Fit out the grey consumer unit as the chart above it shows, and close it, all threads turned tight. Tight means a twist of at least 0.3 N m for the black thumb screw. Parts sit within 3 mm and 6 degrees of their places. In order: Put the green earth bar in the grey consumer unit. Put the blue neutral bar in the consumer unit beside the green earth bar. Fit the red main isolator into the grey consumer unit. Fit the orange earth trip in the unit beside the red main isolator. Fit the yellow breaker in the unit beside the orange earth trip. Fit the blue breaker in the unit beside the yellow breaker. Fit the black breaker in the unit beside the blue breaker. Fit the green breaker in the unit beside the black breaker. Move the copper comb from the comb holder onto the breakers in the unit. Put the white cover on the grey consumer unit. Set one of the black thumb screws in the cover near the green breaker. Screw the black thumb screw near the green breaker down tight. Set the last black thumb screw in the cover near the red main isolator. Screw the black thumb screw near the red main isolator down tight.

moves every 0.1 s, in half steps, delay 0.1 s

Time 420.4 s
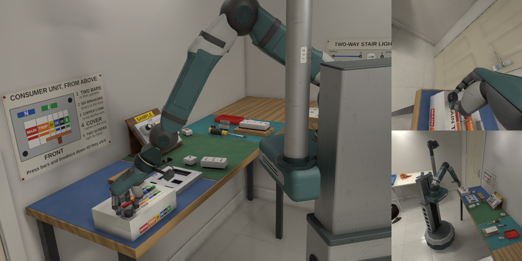C518 R445627471496599514403499476006t509533623i516563624m506545563e526503477

Rt516546472i509456473
hold
R498498502500502498500
Rt518546471
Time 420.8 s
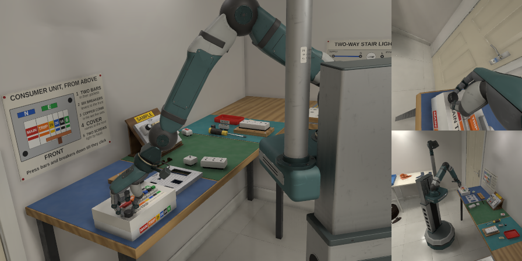C518 R445627471498600509402499482005t508533623i516563624m506545563e526503477

hold
R498498502498504500500
R499498504492514499500
R499498506484524498500
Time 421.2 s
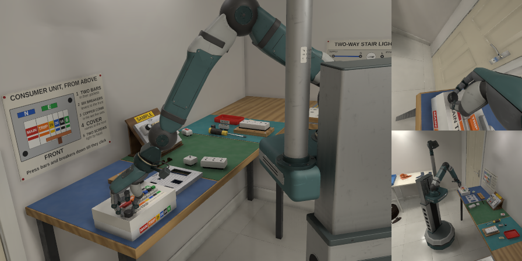C518 R445627471498600508401499485005t508533623i516563624m506545563e526503478

R499498506480528499500t519546470i509457473
R499498506480528499500
R499498506488518498500
R499498504496508499500
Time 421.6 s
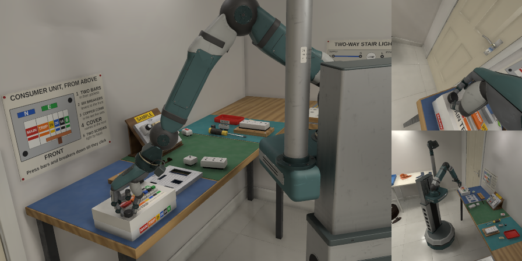C518 R445626471499600496400499502005t508534623i517563624m506545563e526503478

Rt521546470
hold
R499498504498504500500
R499498504490514501500
